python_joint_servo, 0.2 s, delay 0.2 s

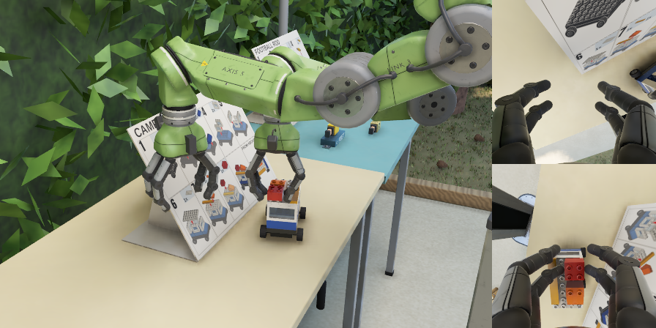R joints -37 2 7 99 140 134 145, 355 65 119, -8 15 -99, 90 43 -1, 40, tips 19 -28 147, 18 28 147, -18 24 146, -18 -24 145. L joints 7 -32 80 49 40 -119 101, 452 244 160, 2 0 -100, -38 -93 0, 71, tips 18 43 146, 18 -43 145, -18 -43 145, -18 43 145. Torso joints 831. Base. Camera -162 934 629, 51 -76 -40, -83 -56 0
right.servo_j([-0.654, 0.033, 0.121, 1.730, 2.444, 2.343, 2.534])
right.gripper.move(0.040)
right.move_thumb(0.019, -0.028, 0.147)
right.move_index(0.018, 0.028, 0.147)
right.move_middle(-0.018, 0.024, 0.146)
right.move_ring(-0.018, -0.024, 0.145)
left.servo_j([0.127, -0.551, 1.400, 0.848, 0.707, -2.070, 1.757])
left.gripper.move(0.071)
left.move_thumb(0.018, 0.043, 0.146)
left.move_index(0.018, -0.043, 0.145)
left.move_middle(-0.018, -0.043, 0.145)
left.move_ring(-0.018, 0.043, 0.145)
torso.move(0.831)
base.move(0.000, 0.000, 0.000)

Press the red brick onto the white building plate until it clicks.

right.servo_j([-0.653, 0.030, 0.136, 1.738, 2.420, 2.379, 2.512])
right.move_middle(-0.018, 0.028, 0.147)
right.move_ring(-0.018, -0.028, 0.147)
left.move_middle(-0.018, -0.044, 0.146)
